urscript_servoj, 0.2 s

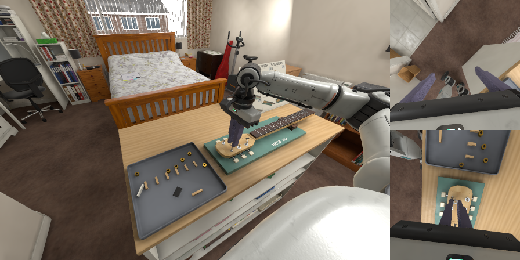R joints 83 77 -75 111 -89 98 -52, 397 -392 90, 0 0 -100, 100 -8 0, 14. L joints 120 59 -103 99 -72 101 -92, 439 322 202, 0 0 -100, 74 -68 0, 128. Torso joints 367. Base. Camera 143 -46 468, 66 -42 -62, -54 -84 0
servoj([1.4493, 1.3467, -1.3113, 1.9316, -1.5474, 1.7116, -0.9040]) # right
rq_move(226) # right
servoj([2.1030, 1.0294, -1.7922, 1.7317, -1.2608, 1.7651, -1.6104]) # left
rq_move(0) # left
set_torso([0.367])
set_base([0.000, 0.000, 0.0000])

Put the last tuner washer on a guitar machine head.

servoj([1.4319, 1.3691, -1.3159, 1.9735, -1.5493, 1.6910, -0.8853]) # right
rq_move(231) # right
servoj([2.1025, 1.0289, -1.7924, 1.7308, -1.2610, 1.7649, -1.6109]) # left
